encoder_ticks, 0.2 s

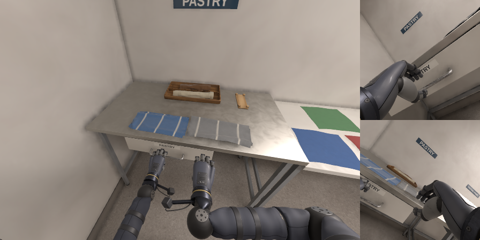R joints 47 21 -98 118 -38 -99 91, 463 5 930, 69 1 -72, 72 2 69, 24, tips 15 27 124, 21 66 125, 4 67 125, -13 67 121, -28 68 110. L joints -7 -1 -2 88 19 6 -20, 566 192 785, 76 0 -64, -64 0 -76, 36, tips 15 -22 124, 21 -72 126, 4 -73 125, -12 -73 122, -28 -75 109. Torso joints 729. Base. Head 11 40. Camera 133 17 1450, 75 15 -64, 20 -98 0
2578,2282,934,3396,1621,918,3080,24,15,27,124,21,66,125,4,67,125,-13,67,121,-28,68,110,1963,2039,2023,3054,2262,2118,1823,36,15,-22,124,21,-72,126,4,-73,125,-12,-73,122,-28,-75,109,729,0,0,2048,2178,2504

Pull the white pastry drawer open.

2578,2281,934,3396,1621,918,3080,25,15,26,124,21,66,125,4,67,125,-13,67,121,-28,68,110,1976,2045,2018,3030,2264,2133,1827,36,15,-21,124,21,-72,126,4,-73,125,-12,-73,122,-28,-75,109,729,0,0,2048,2177,2504
